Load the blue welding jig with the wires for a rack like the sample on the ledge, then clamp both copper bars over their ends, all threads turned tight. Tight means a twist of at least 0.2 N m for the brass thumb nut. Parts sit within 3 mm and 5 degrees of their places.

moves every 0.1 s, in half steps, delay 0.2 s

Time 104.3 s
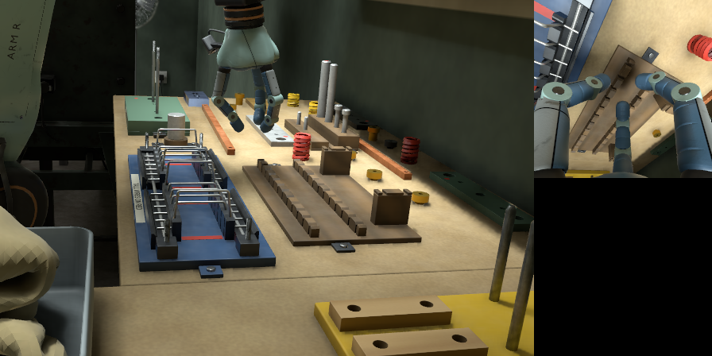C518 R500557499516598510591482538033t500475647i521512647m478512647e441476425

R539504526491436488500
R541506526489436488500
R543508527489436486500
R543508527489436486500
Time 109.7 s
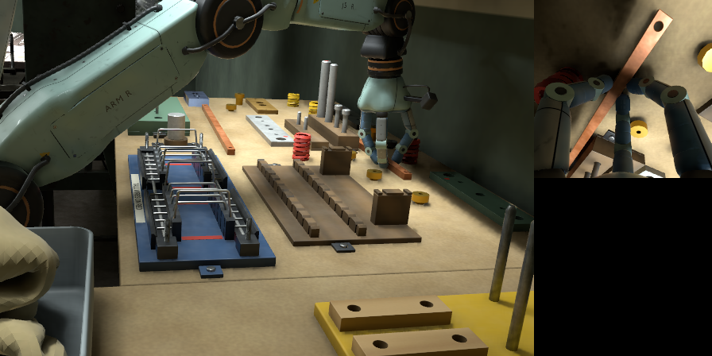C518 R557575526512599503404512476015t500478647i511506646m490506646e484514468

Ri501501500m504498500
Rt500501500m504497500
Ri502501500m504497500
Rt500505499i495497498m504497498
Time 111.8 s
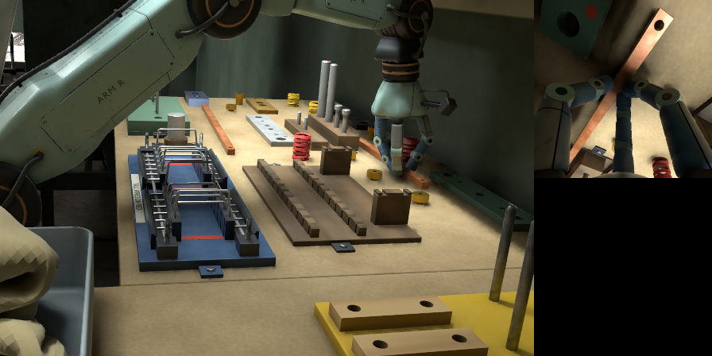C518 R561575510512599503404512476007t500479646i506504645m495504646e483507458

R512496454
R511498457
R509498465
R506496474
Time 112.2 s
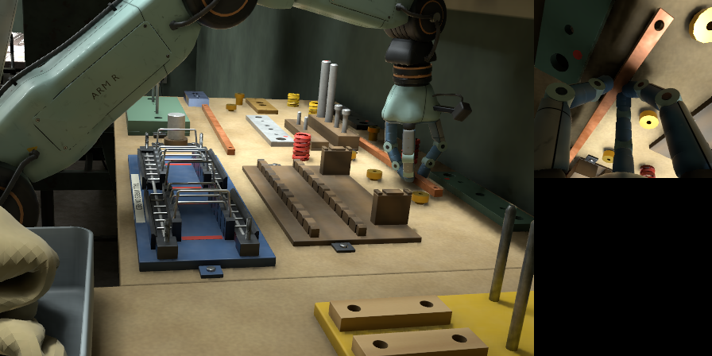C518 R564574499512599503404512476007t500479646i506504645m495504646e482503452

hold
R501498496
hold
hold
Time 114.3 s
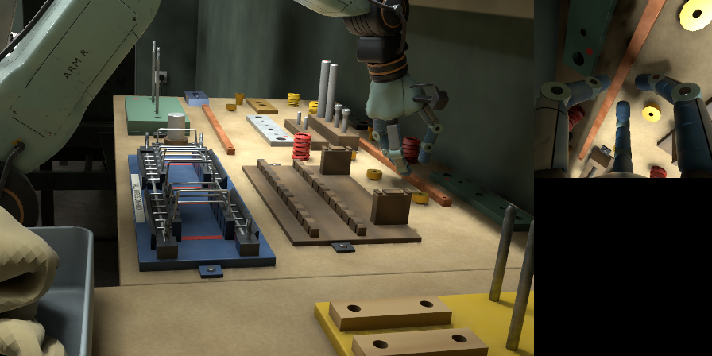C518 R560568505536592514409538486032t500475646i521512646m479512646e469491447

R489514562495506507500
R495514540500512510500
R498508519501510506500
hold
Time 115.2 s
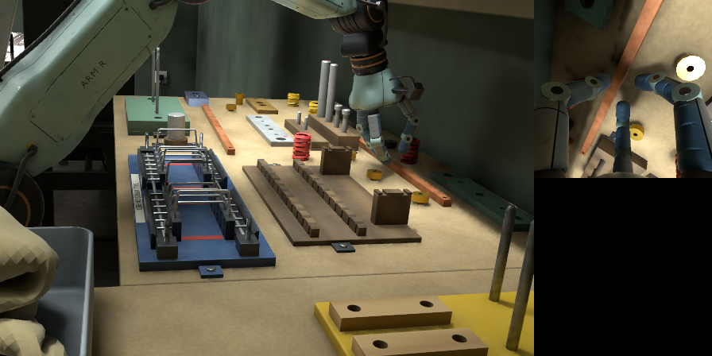C518 R557570519533594509407534488032t500475646i521512646m479512646e473498457

R504510518494494512500
R502512520494498518500
R504510518493500522500
R505512511495500522500
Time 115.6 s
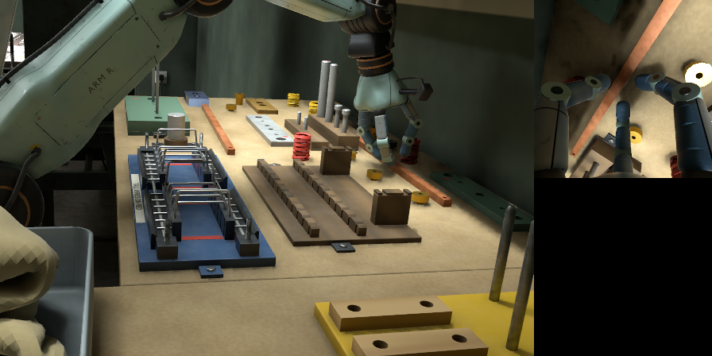C518 R558572522526596506406527478032t500475646i521512646m479512646e478505462

R503512503498500517500
R500512500498500509500
R500514500
hold
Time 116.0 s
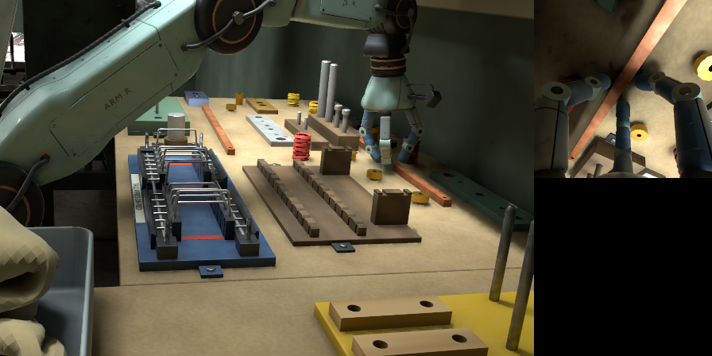C518 R559575524512599503404512477032t500475646i521512646m479512646e484515467

Ri500501501m499501501
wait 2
Rt500504500i497499501m503499501
Ri496499501
Rt500504500m504499500
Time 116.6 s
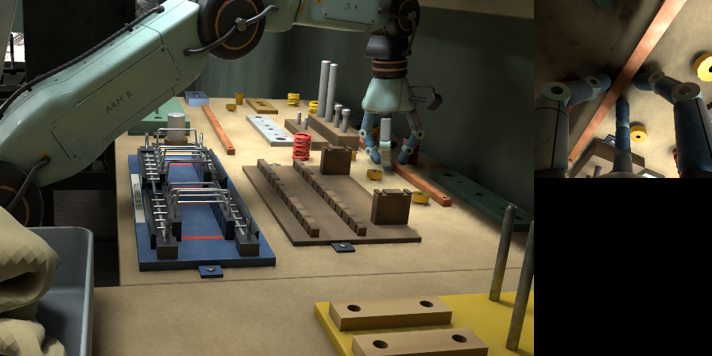C518 R559575524512599502404512477032t500475646i521511646m479511646e484515467

Rt500499500i495498500m504498500
Rt500499500i495498500m504498500
Ri496498500m504498500
Ri496498500m504498500
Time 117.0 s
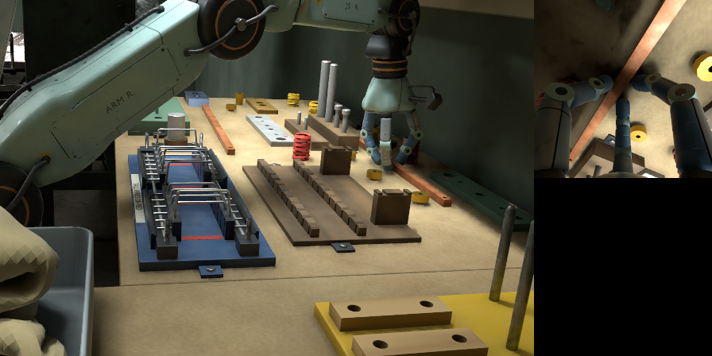C518 R559575524512599502404512477024t500478647i517509646m483509646e484515467

Ri496498500
Ri496498500m503498500
Ri496498501m503498501
hold
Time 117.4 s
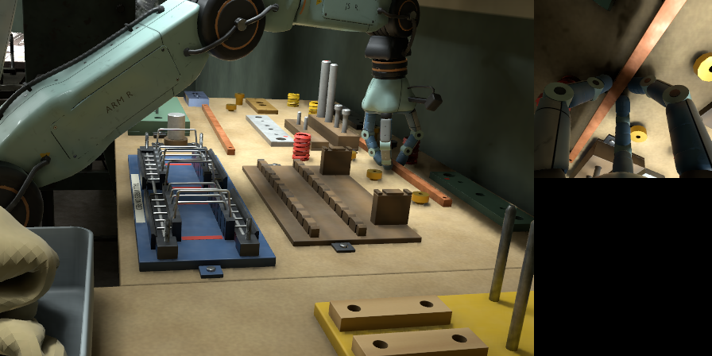C518 R559575524512599502404512477018t500477646i512507646m487507646e484515467

Ri496498500m504498500
Ri495497500m505498500
Ri495497500m505497500
Ri495497500m505497500
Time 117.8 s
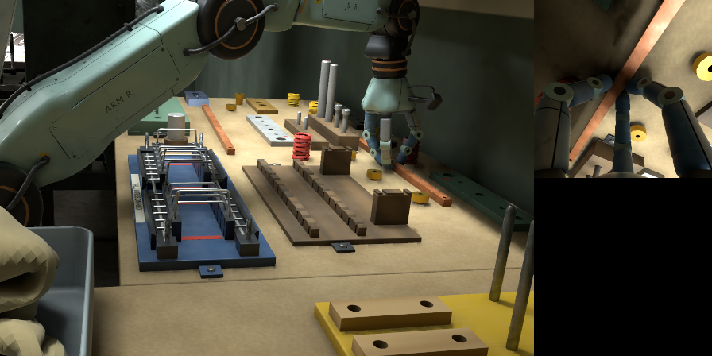C518 R558575524512599502404512477014t500477647i509505647m490506647e484515467

Rt500506498i492495496m507496496
Rt500520491i477487482m522487482
Rt500532481i466480464m534480465
Rt500534478i463479459m536479460
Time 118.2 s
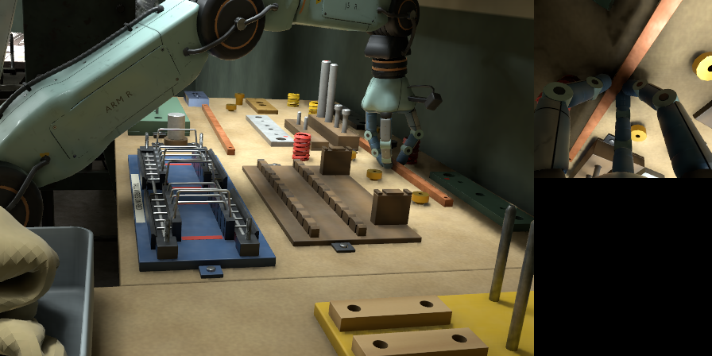C518 R559575524512599502404512477008t500477647i506503647m494504647e484515467

hold
hold
Rt500532480
R500500500502500498500
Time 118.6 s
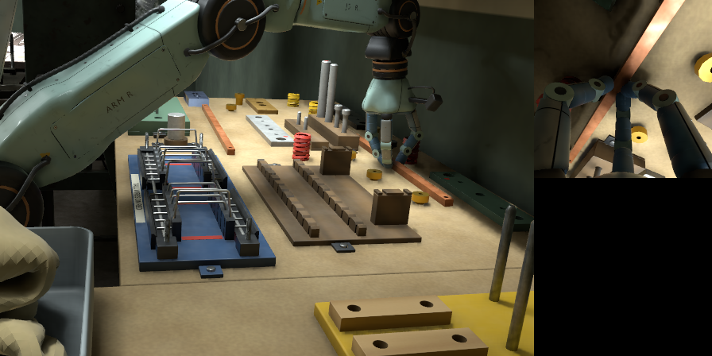C518 R559575524512599502404512477005t500480645i504503646m495503645e484515467

R498488500503500493500
R500478498503500485500
R499474494504502474500
R495474489507506468500
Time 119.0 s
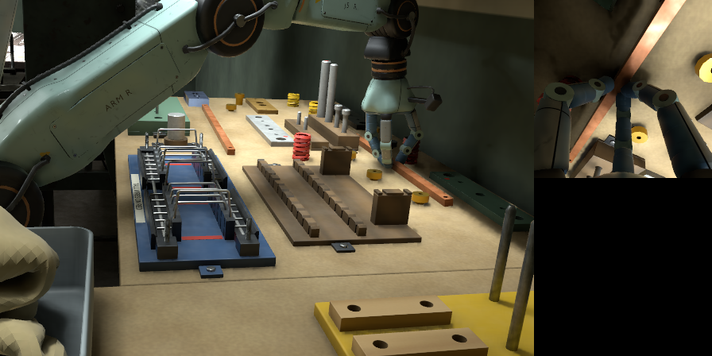C518 R559575524515599503404516477005t500480645i504504646m495504645e482511465

R492466483509508465500
R488452472507512468500
R478434458506518472500
R465422446506518480500
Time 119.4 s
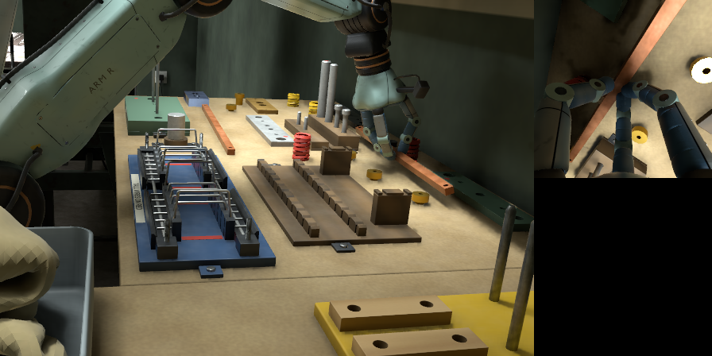C518 R559569521538592507409539482005t500480645i504504646m495504646e471496456

R451418435505512493500
R437426430501498504500
R426444428496482511500
R423464431495470513500
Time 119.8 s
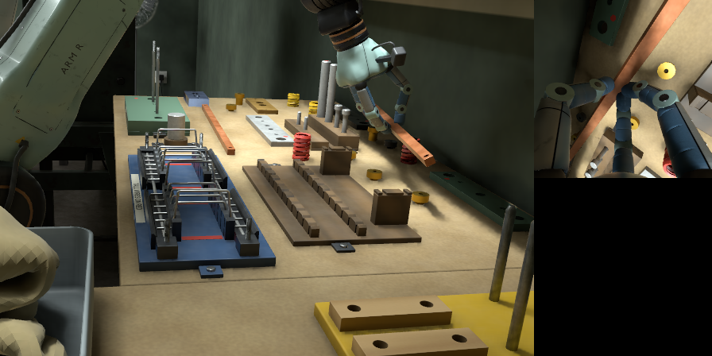C518 R550553509549587506413549493005t500480645i504504646m495504646e457484442

R420480436493464516500
R414490437493464516500
R410494436493466516500
R403496436493472516500
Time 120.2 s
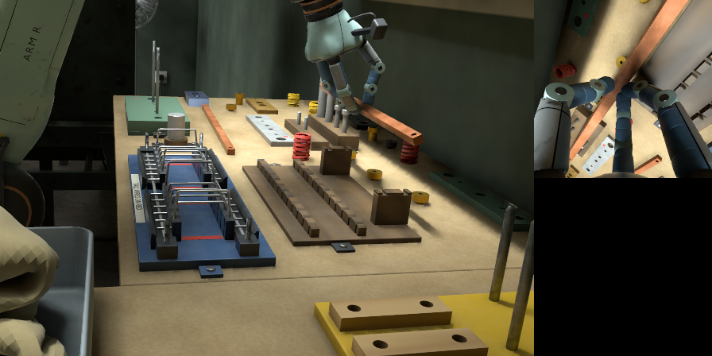C518 R533547494538592512413540472005t500480645i504504646m495504646e443477428

R398498437491482516500
R394498438491494516500
R394498440493506516500
R392500440493514516500
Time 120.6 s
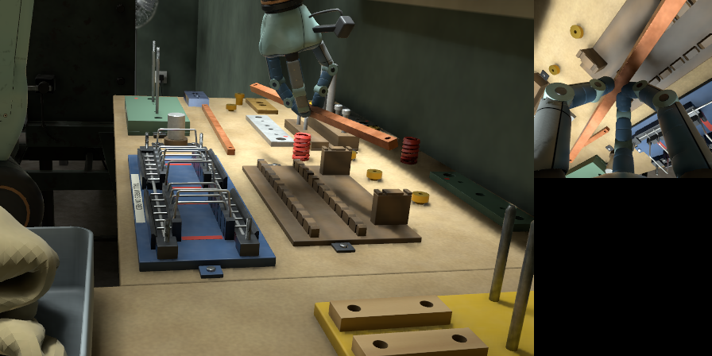C518 R511547480526596513415529456005t500480645i504504646m495504646e428475415

R393500442494518518500
R395500444494520518500
R395502442494518518500
R404506448493516516500
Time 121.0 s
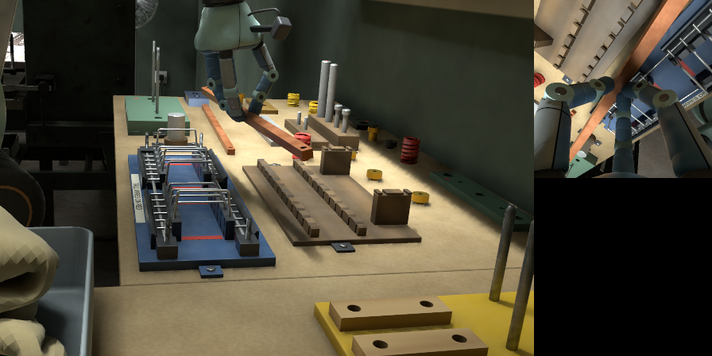C518 R488548467516598507408518465005t500480645i504504646m495504646e415477400

R418510457493512516500
R444514472495508513500
R468516485496504511500
R487512495498500509500
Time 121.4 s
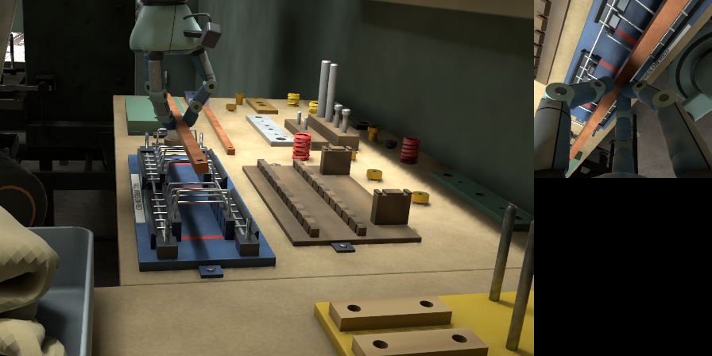C518 R468550457507600501404507474005t500480645i504504646m495504646e409481388

R496506499
R498498500500500502500
hold
R500496500
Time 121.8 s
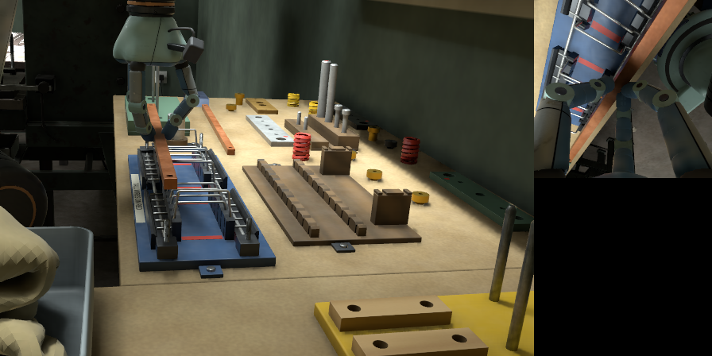C518 R465553455502600500403502475005t500480645i504504646m495504646e409481389

hold
hold
hold
R500506500
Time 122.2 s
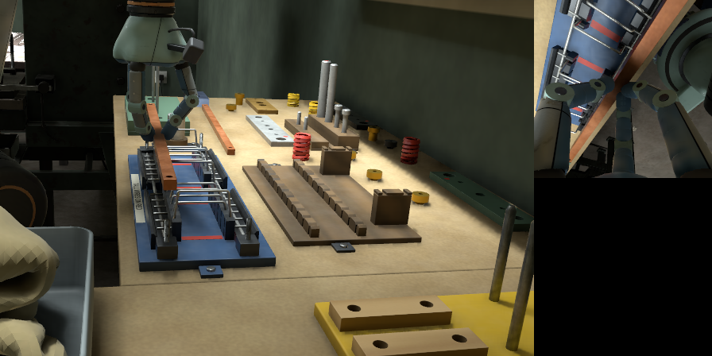C518 R465553455502600500403502475005t500480645i504504646m495504646e408481389

R498516498498500502500
R498522498499498504500
R498522498
R498518498
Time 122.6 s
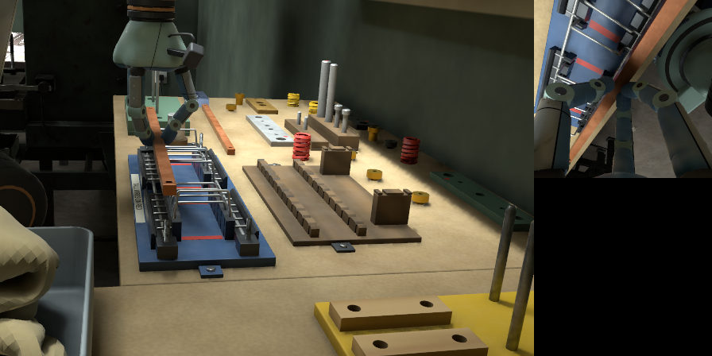C518 R465556455500600500403500475005t500480645i504504646m495504646e408481391

R500514498500500500500
R500506500
hold
hold
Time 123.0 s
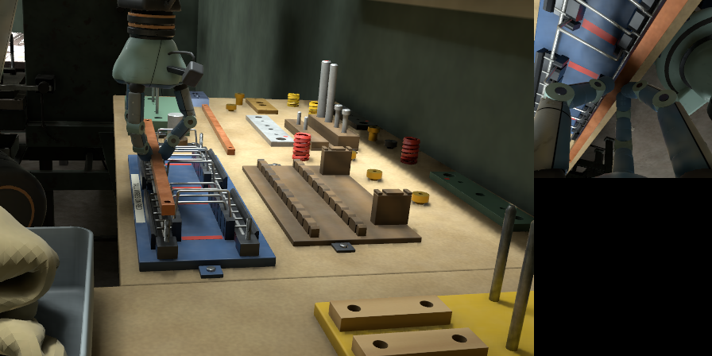C518 R464560455499600500403499475005t500480645i504504646m495504646e408480392

hold
hold
hold
hold
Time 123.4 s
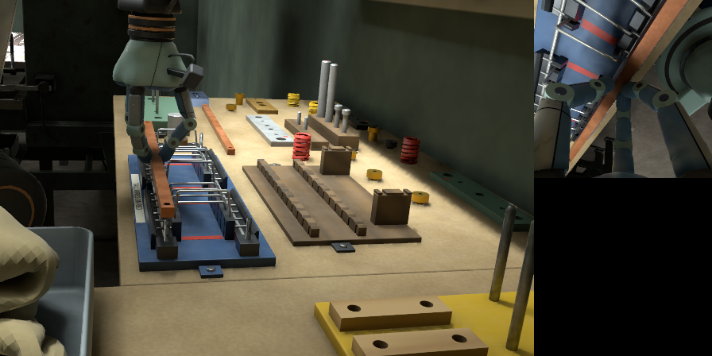C518 R464560455499600500403499475005t500480645i504504646m495504646e408480392

R500500500
R500504500
R500504500
R500502500
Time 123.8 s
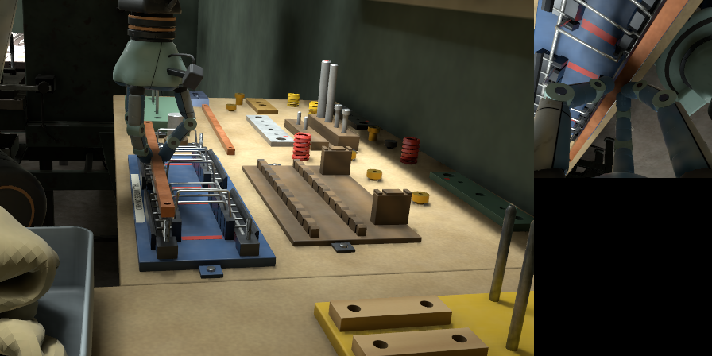C518 R464561455499600500403499475005t500480645i504504646m495504646e408480392

R500500498
R502500498
hold
R498498502
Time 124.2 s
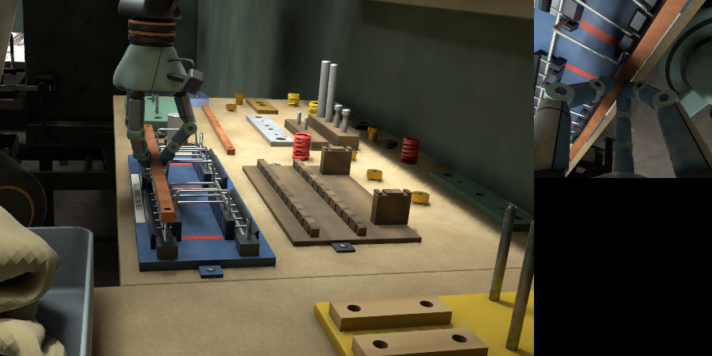C518 R464562455499600500403499475005t500480645i504504646m495504646e408480392

hold
R498498500
R498498498
R499498496
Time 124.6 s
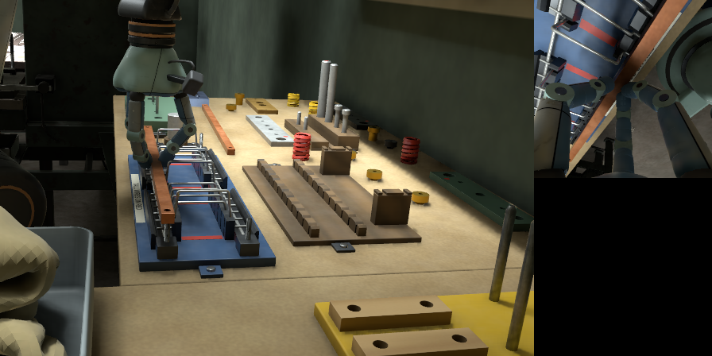C518 R464562455499600500403499475005t500480645i504504646m495504646e409480392

R502498498
R502500502
R502502502
R500502500
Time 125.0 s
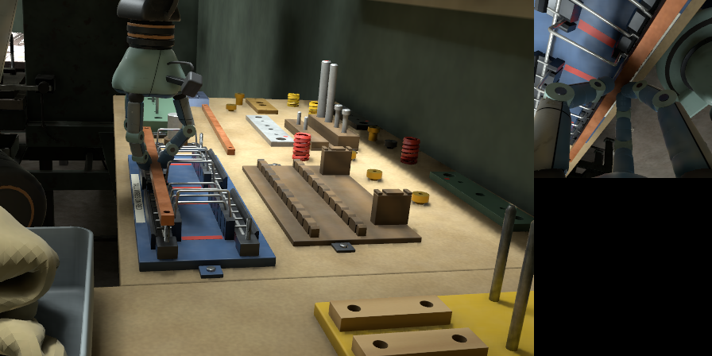C518 R464563455499600500403499475005t500480645i504504646m495504646e408480392

R498504500
R500506500
R500506500
R500506500
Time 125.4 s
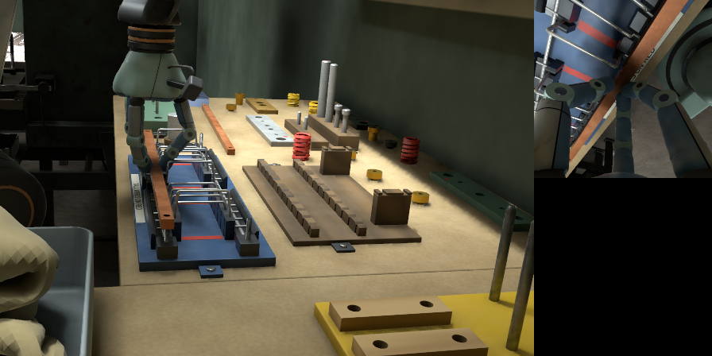C518 R464564455499600500403499475005t500480645i504504646m495504646e409480393

R500508500
R500508500
R500506500
R500506500
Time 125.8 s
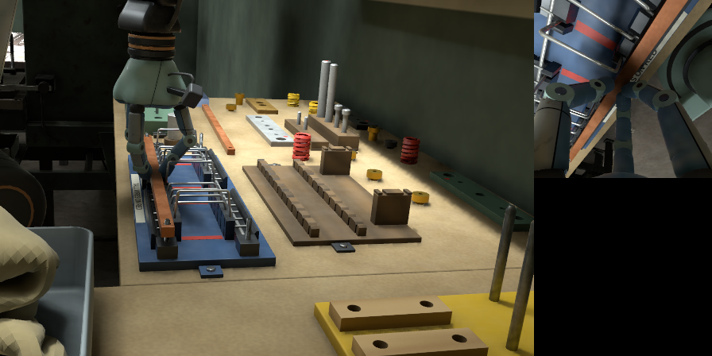C518 R464567455499600500403499475005t500480645i504504646m495504646e409479394

R500504500
hold
hold
R500502500t500517492i479487483m521487484
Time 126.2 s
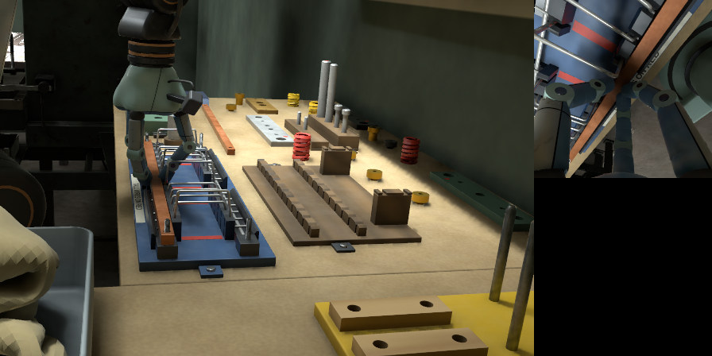C518 R464568455499600500403499475005t500480645i504504646m495504646e409479394

Rt500501500i499500500m501500500
Rt500498500i502501500m498501500
Rt500496500i503501500m497501500
Rt500491500i511505499m489506499
Rt500489501i514507500m487506500
Rt500494501i513506500m488506500
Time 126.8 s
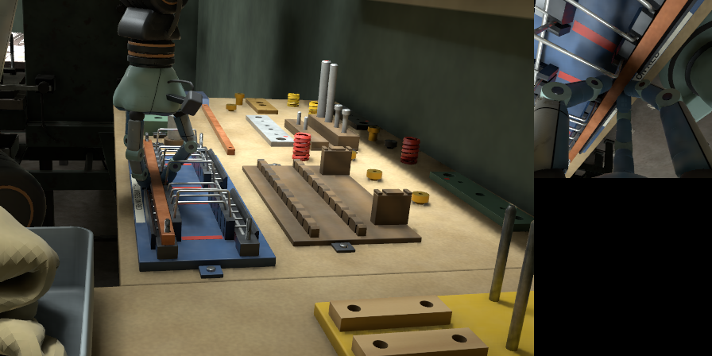C518 R464569455499600500403499475016t500475645i509506646m490507646e409479394

Rt500502501i507503501m493503501
R500488498t500507500
R500468498
R502452508500514500500
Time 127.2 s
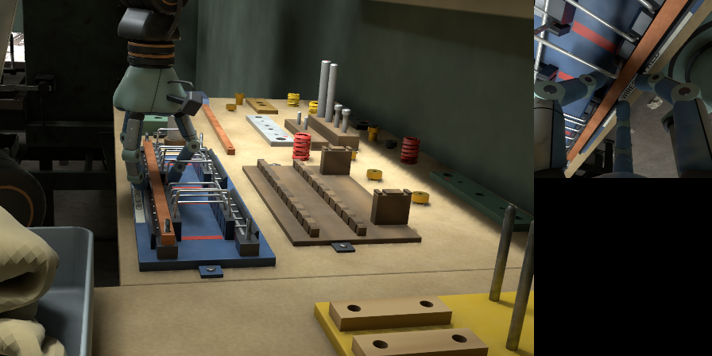C518 R464568455499600500403499475035t500472647i521512647m479512647e409479394

R505440523500536498500
R508444537498552498500
R511456549498560498500
R512470561500564498500
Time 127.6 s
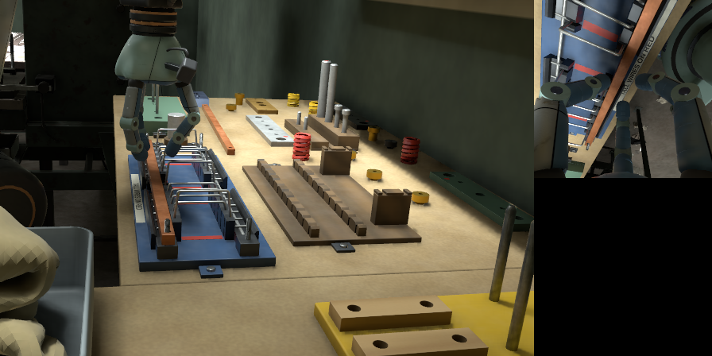C518 R465556459500600499400500498033t500475646i521512647m479512647e414480391

R512482571500564500500
R510490580500566500500
R512496588500566500500
R510500590502566500500
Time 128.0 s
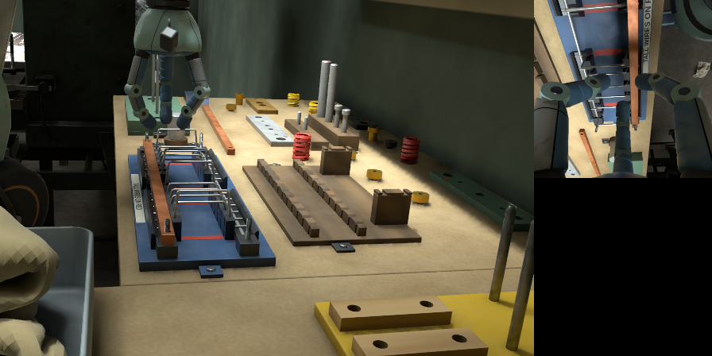C518 R468551474500600498411501545033t500475646i521512647m479512647e427477400

R511504592502566500500
R511506594500566502500
R511508596500566502500
R511510594502566500500
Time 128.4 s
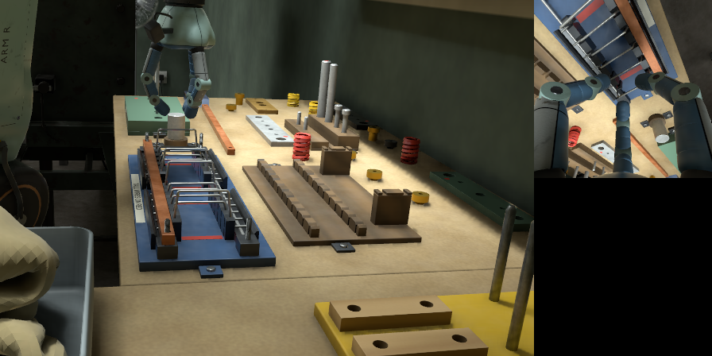C518 R470551495499600497444502583033t500475646i521512647m479512647e439476417

R511512592502566500500
R511514594500566500500
R511516594500566502500
R511518596500566502500
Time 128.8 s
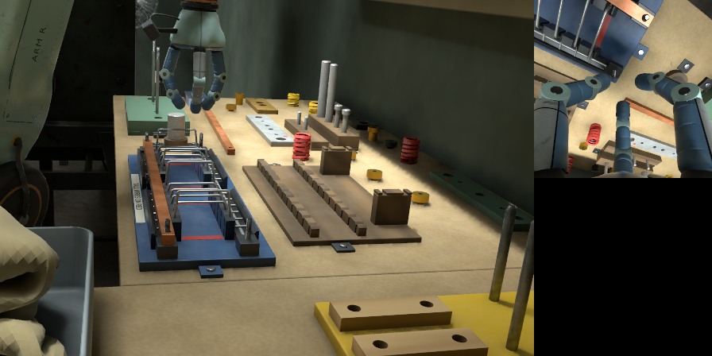C518 R473554516498600497490502599033t500475646i521512647m479512647e446479436

R511518594500564500500
R509520594500566500500
R508520590500566500500
R507520587500564500500
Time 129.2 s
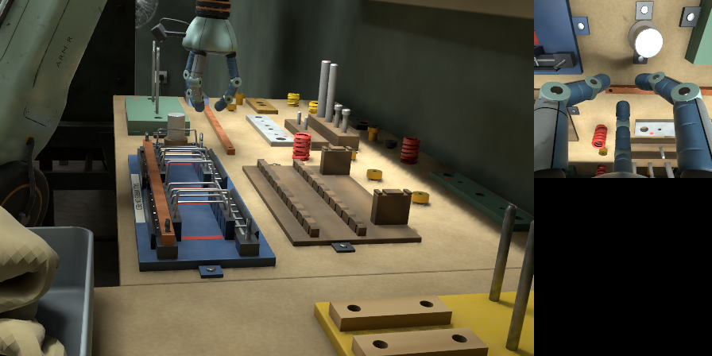C518 R475558537496600498540504592033t500475646i521512647m479512647e451486456

R507520585498564500500
R507520585498566500500
R507522585498566500500
R506522581498564500500
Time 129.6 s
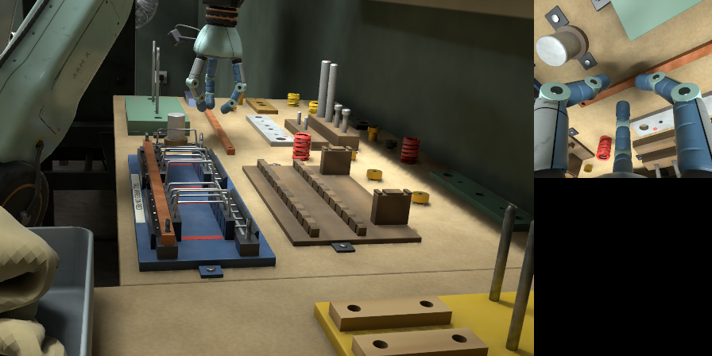C518 R477562556494600498579506561033t500475646i521512647m479512647e454497475

R506526581498562498500
R503524567498552498500
R501518549500538500500
R502510528500522500500
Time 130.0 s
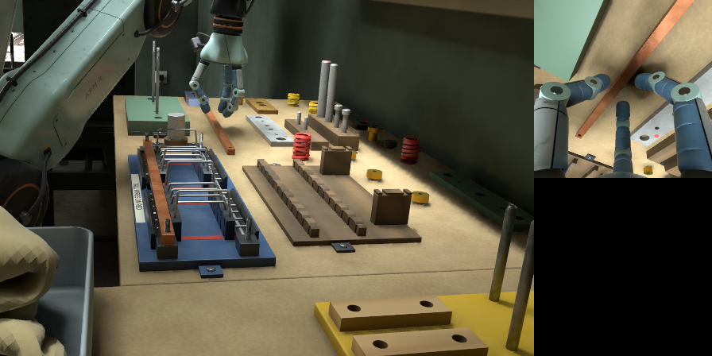C518 R478567573493600498598507521033t500475646i521512647m479512647e455515492

R502502510500508500500
R500500502
hold
hold
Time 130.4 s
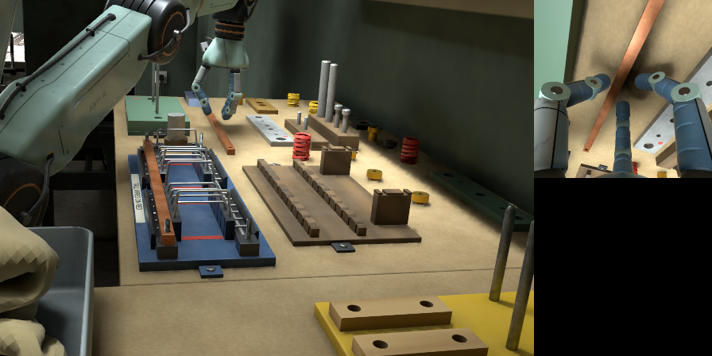C518 R478569576493600498599507511033t500475646i521512647m479512647e455521497

R498510502502488500500
R498520502502478500500
R500526500500482500500
R500526500500492500500
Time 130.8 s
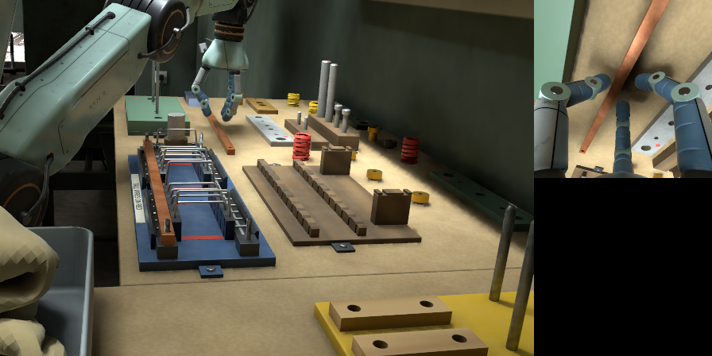C518 R478571577493600499598507519033t500475646i521512647m479512647e455520496

R500522500
R500518500
hold
hold
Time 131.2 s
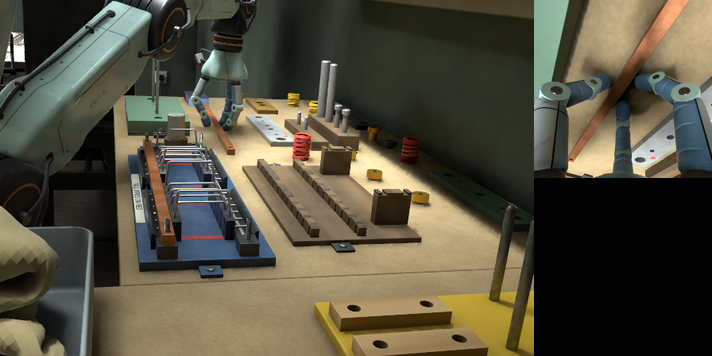C518 R478575577494600499597506522033t500475646i521512647m479512646e455519495

Rt500504500i496498500m504498500
hold
Rt500504500i496498500
Rt500504500i496498500m504498500
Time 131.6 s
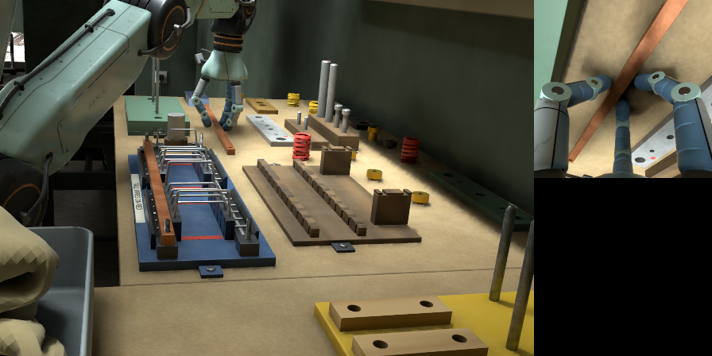C518 R478575577494600499597506522028t500478646i519511646m481511646e455519495

Rt500502500i496498500
Rt500499500i496498500m503498500
Ri496498501m503498501
Rm503498501
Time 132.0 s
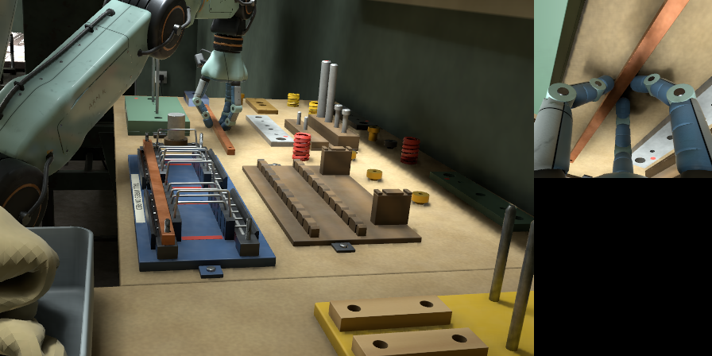C518 R478575577494600499597506522021t500479647i515509646m485509646e455519495

Ri496498500m504498500
Ri495498500m505498500
Ri495498500m505498500
Ri495498500m504498500
